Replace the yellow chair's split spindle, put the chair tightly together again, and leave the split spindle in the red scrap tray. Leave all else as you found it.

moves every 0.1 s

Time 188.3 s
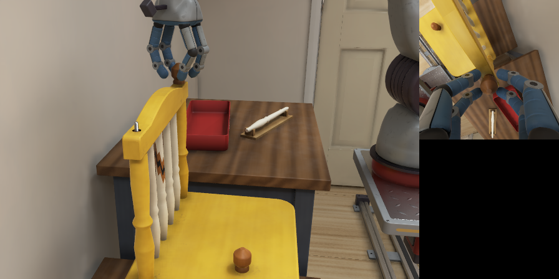C521 R485546462500600500423500563025t519479647i518521647m482520647r482480647e574452465

R500500500500559500500
R500500500500558499500t500503500i500496500m500496500r500504500
R500500500500558499500t500505500i500495500m500494500r500505500
R500500500501559500500t500505500i500495500m500494500r500505500
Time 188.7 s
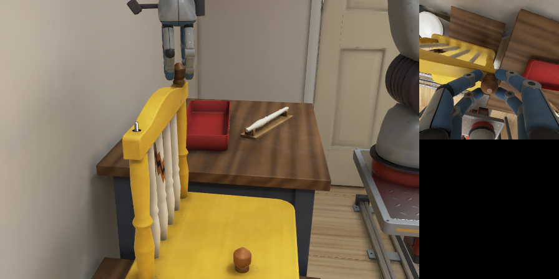C521 R485546462500600500495500600018t519483647i518517647m482517647r482483647e574452465

R500500500501559500500t500505500i500495500m500494500r500506500
R500500500500558500500t500505500i500495500m500494500r500506500
R500500500500558500500t500505500i500495500m500494500r500506500
R500500500500559500500t500505500i500495500m500498499r500506500
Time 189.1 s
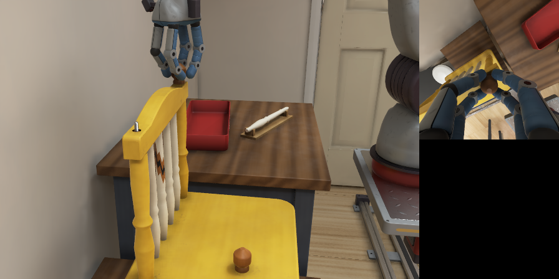C521 R485546462500600500563500578008t519488647i518512647m482512648r482489647e574452465

R500500500500559500500t500499500i500499500r500503500
R500500500500546500500t500505497i500492496m500489495r500508496
R500500500500523500500t500511494i500484492m500480491r500516491
R500500500500493500500t500514494i500482491m500479490r500518490
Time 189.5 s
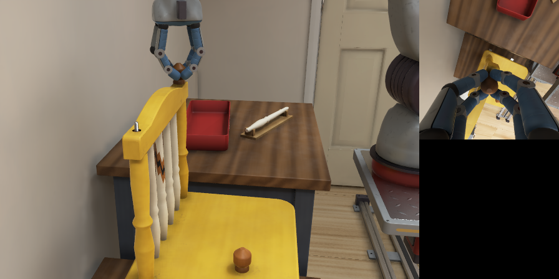C521 R485546462500600500596500527002t519491645i518509646m482508646r482492646e575452465

R500499500500465500500t499509496i500486493m500485493r500514493
R500499500500448500500t499507497r500514493
R500499500500442500500t499507497i500485493m500484493r500516493
R499499500500442500500t499509496i500482491m500482491r500518491
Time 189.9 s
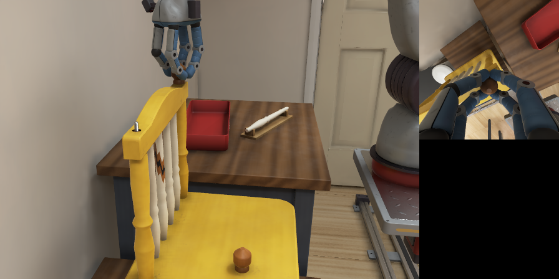C521 R485546462500600500554500584000t520494645i518509645m482506645r482493646e574452465

R499499500500442500500t499511495i500480490m500480490r500520489
R499499500500441501500i500479490m500479489r500521489
R499499500499441501500t499511495
R499499500499441500500i500479489
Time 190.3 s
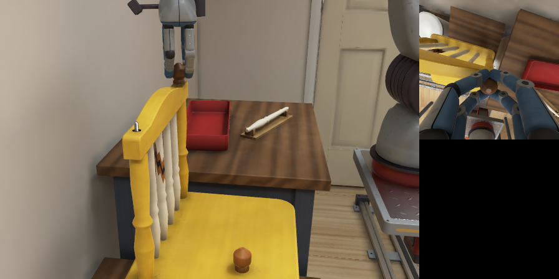C521 R485546462500600500474500597000t520495645i518508646m482506645r482493646e575452465

R499499499500442500500
R500499499500442501500
R500499499500441501500t498511494m500479489r500522488
R500499499500441500500
